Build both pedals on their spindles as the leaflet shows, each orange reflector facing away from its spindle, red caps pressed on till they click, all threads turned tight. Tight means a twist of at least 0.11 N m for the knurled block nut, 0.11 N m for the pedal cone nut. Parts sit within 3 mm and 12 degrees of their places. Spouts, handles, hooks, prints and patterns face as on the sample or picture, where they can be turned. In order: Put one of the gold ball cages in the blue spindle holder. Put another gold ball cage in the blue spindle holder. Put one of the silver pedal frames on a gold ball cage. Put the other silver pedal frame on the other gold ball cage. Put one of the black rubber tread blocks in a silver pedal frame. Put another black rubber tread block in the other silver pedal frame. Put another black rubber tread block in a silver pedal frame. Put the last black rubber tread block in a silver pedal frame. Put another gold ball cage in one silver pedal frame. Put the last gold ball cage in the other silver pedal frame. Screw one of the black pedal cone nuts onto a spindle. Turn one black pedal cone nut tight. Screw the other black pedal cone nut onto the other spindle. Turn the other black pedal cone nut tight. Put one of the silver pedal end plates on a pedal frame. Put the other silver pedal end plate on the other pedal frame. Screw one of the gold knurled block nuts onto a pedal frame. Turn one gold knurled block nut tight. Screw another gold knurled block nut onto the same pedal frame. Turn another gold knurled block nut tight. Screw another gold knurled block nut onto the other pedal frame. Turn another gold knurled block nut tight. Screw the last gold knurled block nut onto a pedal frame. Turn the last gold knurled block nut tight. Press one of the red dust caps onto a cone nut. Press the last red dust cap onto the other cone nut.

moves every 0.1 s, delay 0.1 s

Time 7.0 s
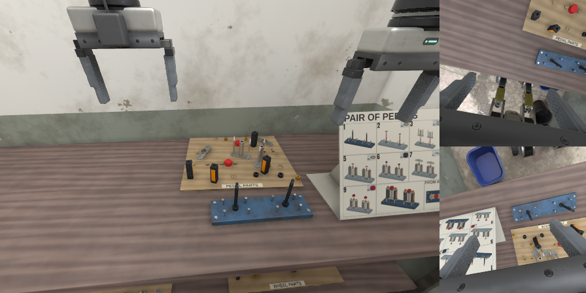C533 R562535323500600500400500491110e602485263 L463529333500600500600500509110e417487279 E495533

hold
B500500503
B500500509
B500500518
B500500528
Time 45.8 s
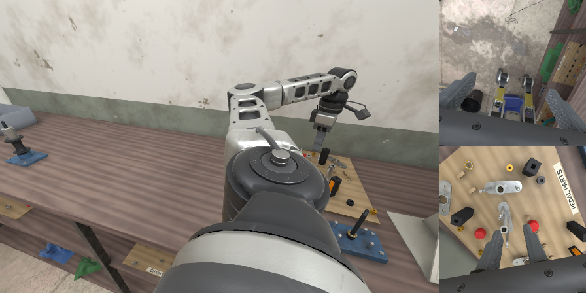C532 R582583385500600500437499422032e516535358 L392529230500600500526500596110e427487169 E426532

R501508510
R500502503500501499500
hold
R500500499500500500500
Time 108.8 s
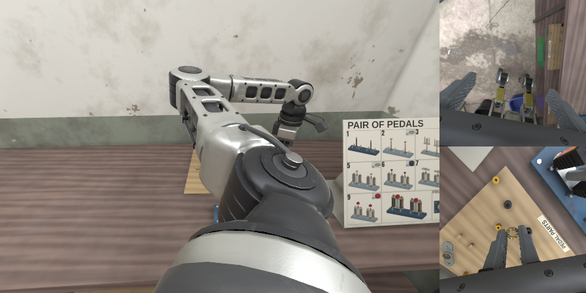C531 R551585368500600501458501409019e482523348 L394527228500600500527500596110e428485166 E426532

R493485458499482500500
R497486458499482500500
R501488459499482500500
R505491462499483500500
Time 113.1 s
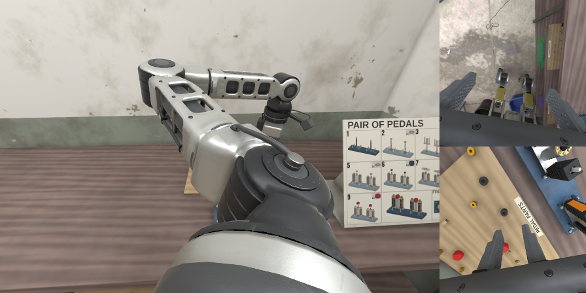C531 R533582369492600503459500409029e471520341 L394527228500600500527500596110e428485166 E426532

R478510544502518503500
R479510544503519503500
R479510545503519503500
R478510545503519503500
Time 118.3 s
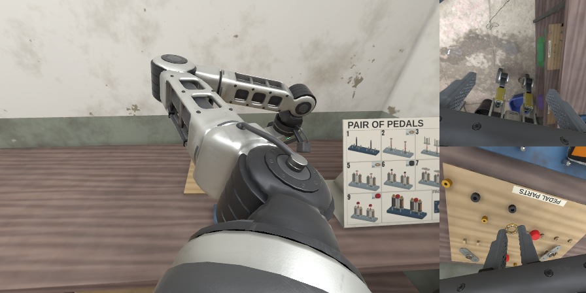C531 R542583361485596524415500447018e481518346 L393527228500600500527500596110e428485166 E426532

R529491456500492499500
R530491457500491500500
R531491458499491500500
R531491458499492500500e551504509
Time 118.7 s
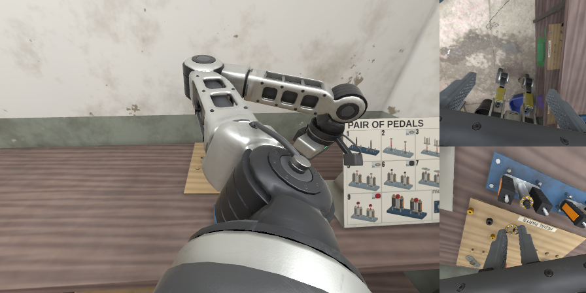C531 R555579342482596522423500436018e499520353 L394527228500600500527500596110e428485166 E426532

R531490458500492500500e554501505
R531491458500492500500e557506501
R531493460500492500500
R526495468499494499500
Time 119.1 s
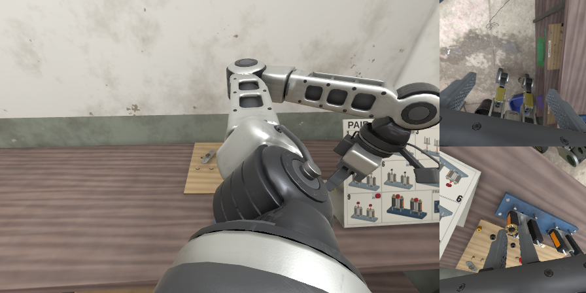C532 R569576322480596520431500428018e525526353 L394529227500600500527500596110e428486165 E426532

R517497479499496499500
R510499487500497500500
R507500491500498500500
R505500495
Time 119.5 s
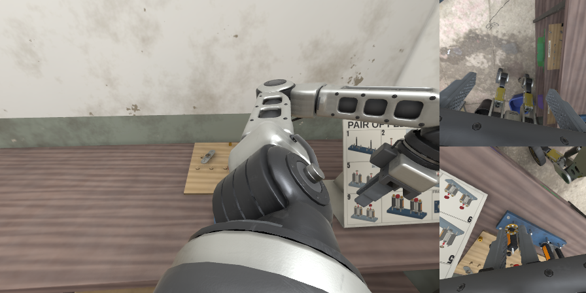C532 R576575314479596518435500424018e534533351 L394529227500600500527500596110e428487165 E426532

R502500498
hold
hold
B500500501
B500500508
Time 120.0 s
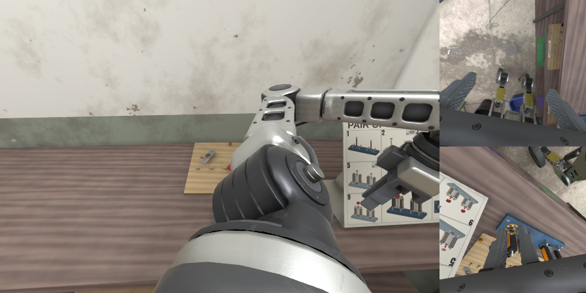C532 R577575312479596517436500423018e536535350 L394529227500600500527500596110e428486165 E426532

B500500520
Re499497500 B500500533
L500500499 B500500544
R499500500 B500500554
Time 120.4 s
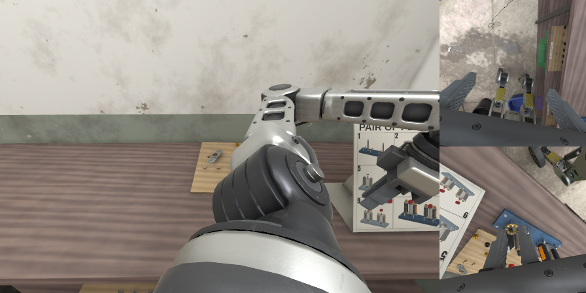C531 R574573315478596517439500421018e529533353 L393527224500600500524500597110e431485162 E426532

R499500501 L500501499 B500500562
L500500499 B500500569
R500500500500499500500 B500500573
B500500574
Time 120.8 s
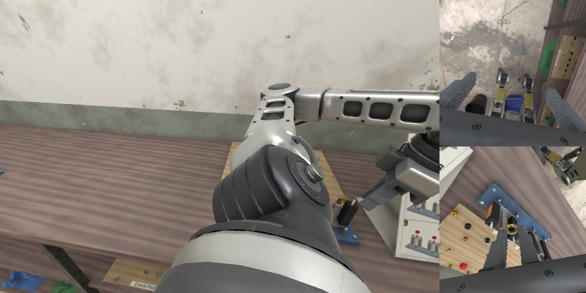C531 R573570320478596516441500419018e526529355 L396523222500600500520500598110e437481160 E426532

L500500500 B500500573
B500500570
B500500564
B500500556
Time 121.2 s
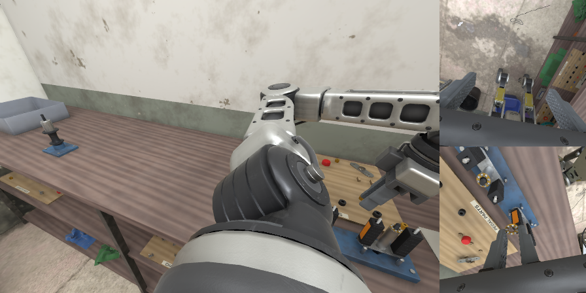C532 R576578313479596517438500422018e534537350 L394532224500600500525500597110e430489162 E426532

B500500546
B500500535
L500500501 B500500523
B500500511
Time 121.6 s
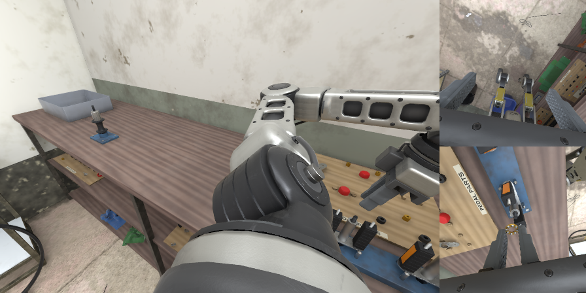C531 R576573315479596517437500422018e534532353 L393527228500600500526500597110e429484166 E426532

R501500500501501500500 L500500501
hold
R500500499500500500500
R500500499 L500500500
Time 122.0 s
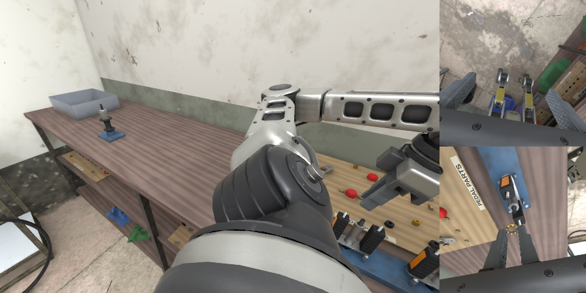C531 R577573314479596518436500423018e536533353 L393527229500600500527500596110e428484167 E426532

hold
hold
R500502498500496500500
R500505496500492500500
R500506496500490500500
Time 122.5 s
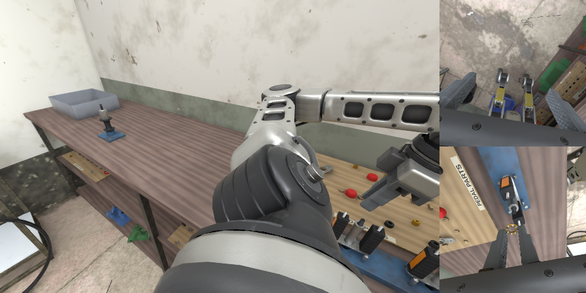C531 R577574314478596517439500420018e537533353 L393527229500600500527500596110e428484167 E426532

R500507496500489500500
R500507496500491500500
R500507497500495500500
R500504499500498500500
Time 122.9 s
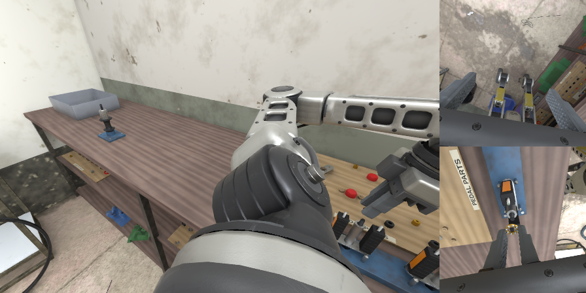C531 R577577312476596514451500413018e537534352 L394527229500600500527500596110e428484167 E426532

hold
hold
R499506500
R498511501
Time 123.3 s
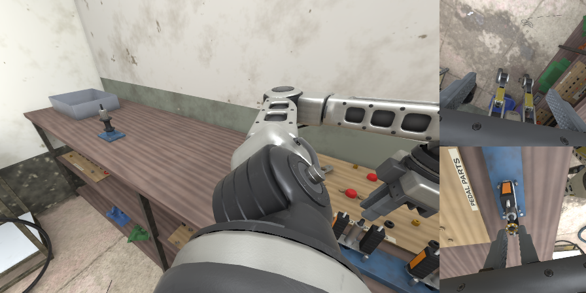C531 R577578312476596513452500412018e537534353 L394527229500600500527500596110e428484167 E426532

R499511501
R500508500
R500506500
R500506500
